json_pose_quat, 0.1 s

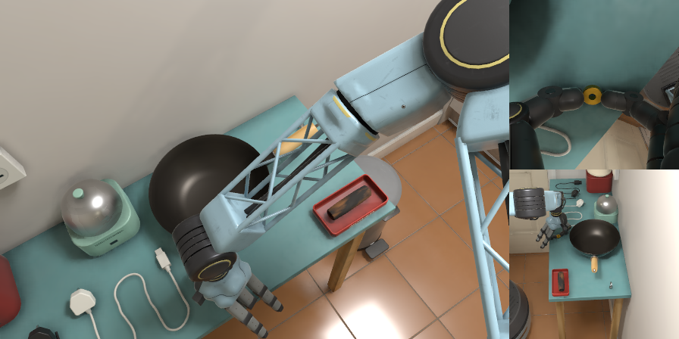R 409 363 3, 0 1 -100, -57 -82 -1, 19, tips 0 -24 157, 30 110 169, 0 18 159, -30 112 168. Base. Camera 189 244 894, 50 5 -86, -3 -100 -7
{"arm": {"position": [0.409, 0.363, 0.003], "rotation": [0.004, -0.954, 0.300, 0.002], "gripper": 0.019, "thumb": [0.000, -0.024, 0.157], "index": [0.030, 0.110, 0.169], "middle": [0.000, 0.018, 0.159], "ring": [-0.030, 0.112, 0.168]}, "base": [0.000, 0.000, 0.000]}

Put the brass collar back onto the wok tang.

{"arm": {"gripper": 0.004, "thumb": [0.000, -0.022, 0.156], "index": [0.030, 0.111, 0.168], "middle": [0.000, 0.014, 0.158], "ring": [-0.030, 0.108, 0.171]}}
